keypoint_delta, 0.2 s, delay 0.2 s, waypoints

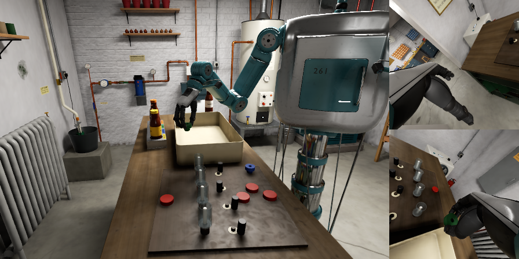R -32 266 802, 0 100 0, -68 0 -73, 28, tips 15 26 124, 24 68 125, 6 69 125. L 508 193 475, 0 100 0, 37 0 93, 96, tips 15 12 123, 21 -106 124, 4 -106 125. Base. Camera 453, -1 34 94, 100 1 0

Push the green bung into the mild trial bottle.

R459485597494501485503501517t502526491i499489497m500487495 L500500500 B500500501
